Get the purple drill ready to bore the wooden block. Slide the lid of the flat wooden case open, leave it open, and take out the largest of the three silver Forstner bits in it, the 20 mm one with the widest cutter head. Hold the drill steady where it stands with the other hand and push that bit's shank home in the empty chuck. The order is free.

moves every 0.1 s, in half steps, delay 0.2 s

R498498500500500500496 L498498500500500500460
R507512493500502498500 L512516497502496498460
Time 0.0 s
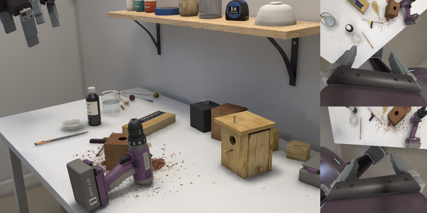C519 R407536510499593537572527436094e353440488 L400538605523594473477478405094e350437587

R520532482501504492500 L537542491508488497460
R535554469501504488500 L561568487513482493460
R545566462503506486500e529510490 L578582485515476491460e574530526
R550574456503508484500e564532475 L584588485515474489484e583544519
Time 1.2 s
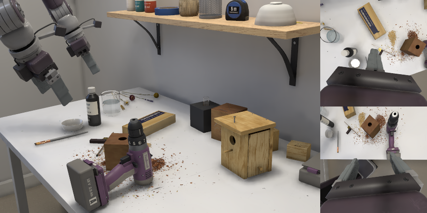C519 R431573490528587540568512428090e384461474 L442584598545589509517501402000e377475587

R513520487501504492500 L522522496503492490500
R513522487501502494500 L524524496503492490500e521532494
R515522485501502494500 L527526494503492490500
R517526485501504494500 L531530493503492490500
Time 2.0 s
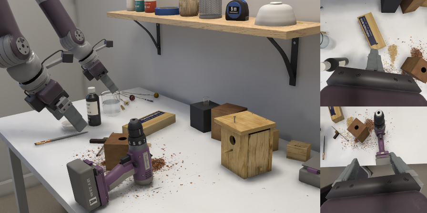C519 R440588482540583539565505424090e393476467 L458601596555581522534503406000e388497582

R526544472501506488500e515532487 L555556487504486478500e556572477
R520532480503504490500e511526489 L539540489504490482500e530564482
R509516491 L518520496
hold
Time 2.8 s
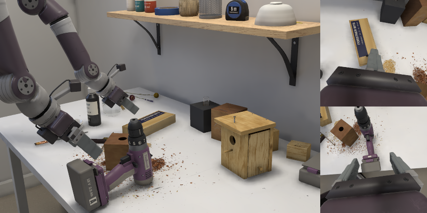C519 R448599476548579539562500422090e397488461 L472615593563571532545500410000e399515577

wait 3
R496498502
Re489502507 L496496502
R496496502
hold
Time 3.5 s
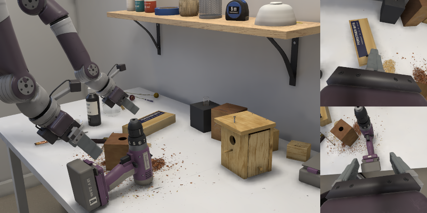C519 R448599476548579539562500422090e397488461 L472615593563571532544500410000e399515577

hold
hold
L496524504498500498500
L491550507
L489560507
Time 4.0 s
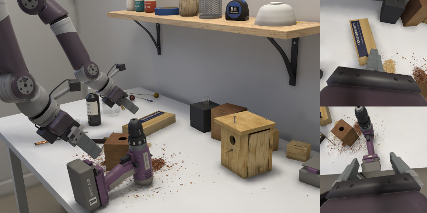C519 R447599476548579539562500422090e397488461 L472617593563571531545500410000e399517577

L494548503
L494528501
hold
hold
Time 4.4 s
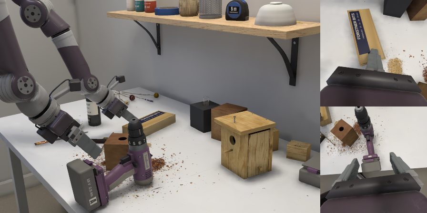C519 R448599476548579539562500422090e397488461 L470627594563571531545500411000e399526578

hold
L500500502
L500504502
L498508500
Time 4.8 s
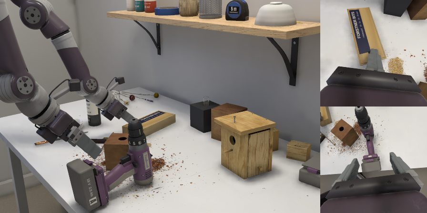C519 R447599476548579539562500422090e397488461 L470627594564571531545499410000e399526578

L498510500
L498498500
hold
hold
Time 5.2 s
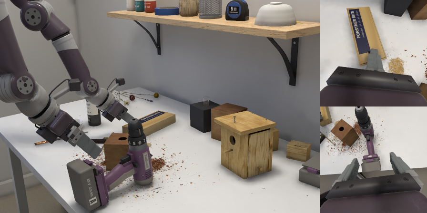C519 R447599476548578539562500422090e397488461 L470628594564570531545499410000e399527578

hold
hold
hold
L498498502
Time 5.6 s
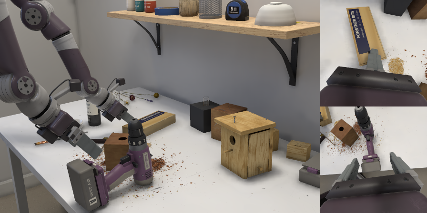C519 R448599476548579539562500422090e397488461 L470628594564570531545499410000e399527578

L505498510
L514498521
L525498534
L534498543
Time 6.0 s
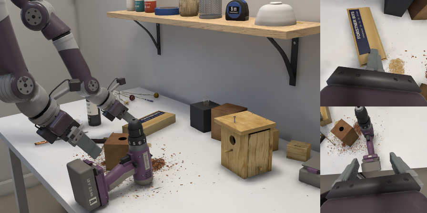C519 R447599476548579539562500422090e397488461 L472628596564570531545499410000e400528579

L544498554
L549500560
L551498565
L549498562
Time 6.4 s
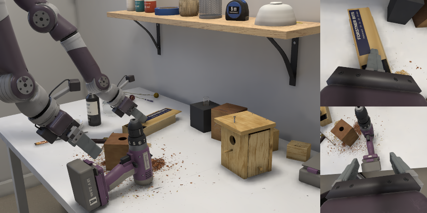C519 R447599476548578539562500422090e397488461 L481628607564571531544499410000e404531586

L547498560
L543498558
L538498551
L532498543
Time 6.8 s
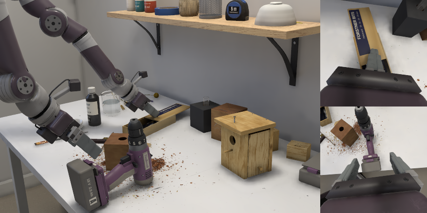C519 R447599476548579539562500422090e397488461 L492628620563571531545499410000e409535593

L523498532
L514498519
L507498511
hold
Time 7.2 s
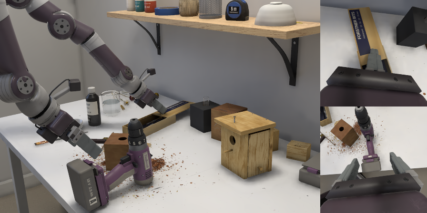C519 R448599476548579539562500422090e397488461 L497628627564571531544499410000e412538598

hold
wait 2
L494480496506510503500
L493464491513520507513
L495466490523536512500
